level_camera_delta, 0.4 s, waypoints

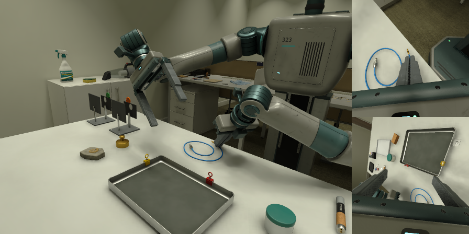R -21 176 579, 44 70 -56, -58 70 42, 128. L 169 331 705, -18 76 62, 96 0 29, 2. Camera 348, 1 32 95, 100 -3 0

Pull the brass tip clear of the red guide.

R529484447514506500500 L500500500500500500498
